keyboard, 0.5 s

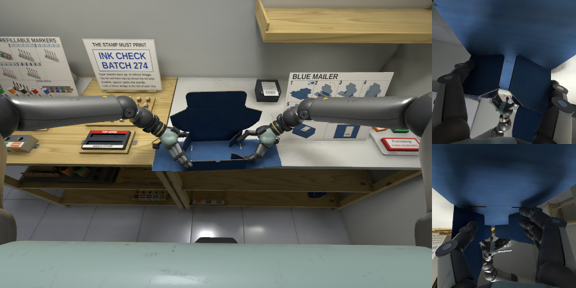R 124 629 405, -72 67 -20, 28 0 -96, 75, tips 0 -57 144, 23 35 147, 0 35 147, -23 47 146. L -112 628 399, 66 74 -14, 3 16 99, 126, tips 0 87 137, 23 -59 150, 0 -80 142, -23 -87 138. Base. Head 1 55. Camera 669, 0 82 57, 100 0 0

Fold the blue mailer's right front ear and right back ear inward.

R> d63 r12 w21 q2 x35 thumb 0 28 2 index 0 0 -1 middle 0 -1 -1 ring 0 -20 1 L> thumb 0 1 0 index 0 1 0 middle 0 1 0 ring 0 3 0
